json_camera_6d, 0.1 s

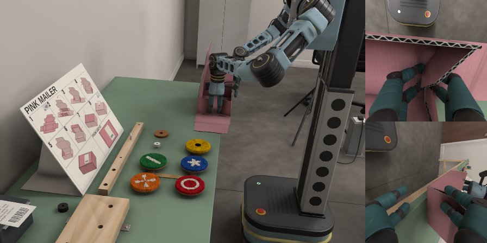R 243 -153 1812, -22 86 -46, -6 -48 -88, 67, tips 19 -42 126, 19 41 126, -19 36 125, -19 -41 126. L 140 -51 1617, -4 90 44, -7 44 -90, 0, tips 16 5 130, 19 -9 130, -19 -6 130, -19 9 131. Base. Camera 1432, 3 -90 -44
{"right": {"position": [0.243, -0.153, 1.812], "rotation": [0.974, 0.160, -0.158, -0.064, -0.480, -0.875], "gripper": 0.067, "thumb": [0.019, -0.042, 0.126], "index": [0.019, 0.041, 0.126], "middle": [-0.019, 0.036, 0.125], "ring": [-0.019, -0.041, 0.126]}, "left": {"position": [0.140, -0.051, 1.617], "rotation": [0.996, 0.072, -0.044, -0.071, 0.436, -0.897], "gripper": 0.000, "thumb": [0.016, 0.005, 0.130], "index": [0.019, -0.009, 0.130], "middle": [-0.019, -0.006, 0.130], "ring": [-0.019, 0.009, 0.131]}, "base": [0.000, 0.000, 0.000]}

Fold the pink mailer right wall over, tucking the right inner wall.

{"right": {"position": [0.243, -0.149, 1.824], "rotation": [0.976, 0.155, -0.151, -0.062, -0.469, -0.881], "gripper": 0.067, "thumb": [0.019, -0.041, 0.126], "index": [0.019, 0.041, 0.126], "middle": [-0.019, 0.049, 0.126], "ring": [-0.019, -0.041, 0.126]}, "left": {"position": [0.141, -0.040, 1.621], "rotation": [0.996, 0.074, -0.041, -0.070, 0.437, -0.897], "gripper": 0.000, "thumb": [0.019, -0.005, 0.126], "index": [0.019, 0.008, 0.123], "middle": [-0.019, 0.006, 0.123], "ring": [-0.019, -0.007, 0.123]}, "base": [0.000, 0.000, 0.000]}
